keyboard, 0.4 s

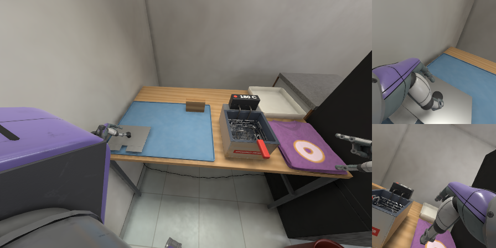R 520 358 230, -13 74 66, 11 -65 76, 64, tips 15 -8 124, 15 99 126, 6 44 75, -10 40 66. L -364 530 471, 54 71 46, 65 0 -76, 32, tips 15 -15 124, 15 -79 126, 6 -44 75, -10 -40 66. Base. Head 26 45. Camera 613, 0 71 71, 100 0 0

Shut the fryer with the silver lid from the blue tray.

L> d6 f17 w5 x11 thumb 1 -10 -1 index 1 10 -2 middle 0 -1 -1 ring 0 -1 -1
